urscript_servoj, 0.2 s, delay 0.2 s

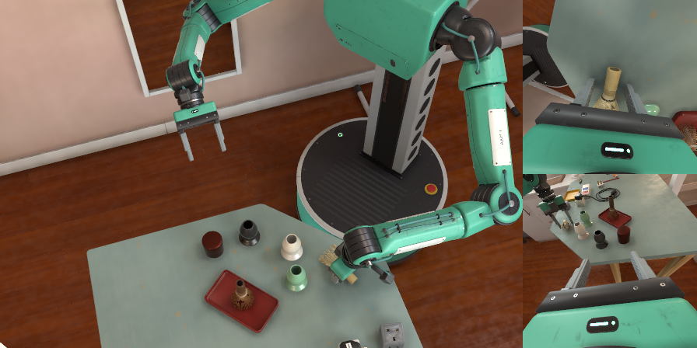R joints 36 45 -31 109 -100 55 -22, 635 -171 163, 47 74 -49, 85 -53 0, 77. L joints 49 40 -46 87 68 -97 -65, 632 275 16, -4 -19 -98, 99 -16 -1, 57. Torso joints 661. Camera 1274 614 1599, -39 -37 -84, -63 78 -4
servoj([0.6249, 0.7919, -0.5456, 1.9069, -1.7525, 0.9544, -0.3802]) # right
rq_move(77) # right
servoj([0.8471, 0.6909, -0.8000, 1.5239, 1.1884, -1.6921, -1.1427]) # left
rq_move(122) # left
set_torso([0.661])

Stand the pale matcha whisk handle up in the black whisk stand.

servoj([0.8474, 0.6919, -0.7995, 1.5231, 1.1892, -1.6927, -1.1442]) # left
rq_move(204) # left
